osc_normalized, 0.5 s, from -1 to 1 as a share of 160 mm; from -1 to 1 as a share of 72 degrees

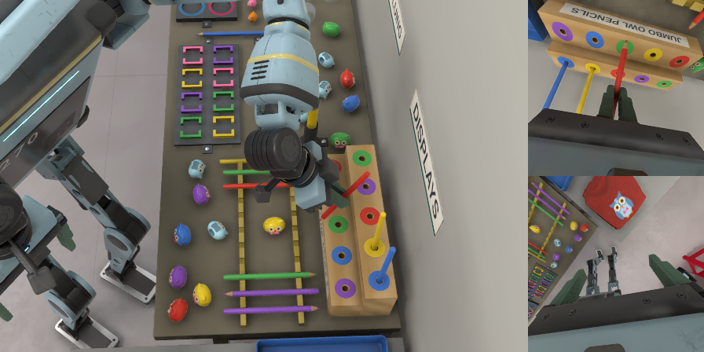R 370 -224 397, 0 0 -100, 0 -100 0, 110. L 604 230 178, 50 36 -79, -59 81 0, 10. Camera 810 -339 1206, -29 44 -85, 83 56 0

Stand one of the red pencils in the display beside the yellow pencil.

[0.000, 0.000, 0.000, 0.000, 0.000, 0.000, -1.00, 0.244, 0.221, 0.120, 0.153, -0.213, -0.001, 0.86]
